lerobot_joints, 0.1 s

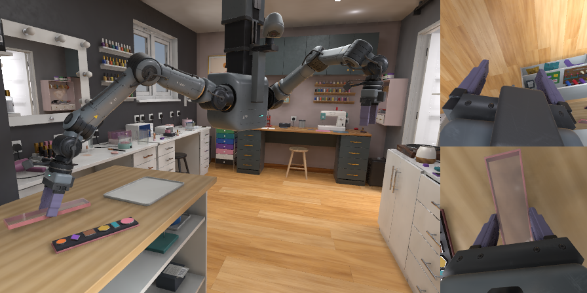R joints 1 111 -111 74 22 16 4, -61 -880 38, 1 -34 -94, -100 -4 0, 58. L joints 128 -6 -133 57 -74 56 145, 592 49 311, 0 0 -100, 0 -100 0, 94. Torso joints 559. Base. Camera 866 -1084 401, -67 72 -19, 73 68 2
{"right_j1.pos": 0.6, "right_j2.pos": 111.4, "right_j3.pos": -111.4, "right_j4.pos": 74.1, "right_j5.pos": 22.5, "right_j6.pos": 16.0, "right_j7.pos": 3.7, "right_grip.pos": 62, "left_j1.pos": 127.9, "left_j2.pos": -5.6, "left_j3.pos": -132.7, "left_j4.pos": 56.8, "left_j5.pos": -74.4, "left_j6.pos": 56.0, "left_j7.pos": 145.3, "left_grip.pos": 100, "t1.pos": 558.6, "forward.pos": 0.0, "left.pos": 0.0, "turn_left.pos": 0.0}

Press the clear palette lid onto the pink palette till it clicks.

{"right_j1.pos": -3.3, "right_j2.pos": 116.6, "right_j3.pos": -101.4, "right_j4.pos": 81.0, "right_j5.pos": 15.2, "right_j6.pos": 15.3, "right_j7.pos": 2.9, "right_grip.pos": 53, "left_j1.pos": 127.9, "left_j2.pos": -5.6, "left_j3.pos": -132.8, "left_j4.pos": 56.8, "left_j5.pos": -74.4, "left_j6.pos": 56.0, "left_j7.pos": 145.3, "left_grip.pos": 100, "t1.pos": 558.5, "forward.pos": 0.0, "left.pos": 0.0, "turn_left.pos": 0.0}
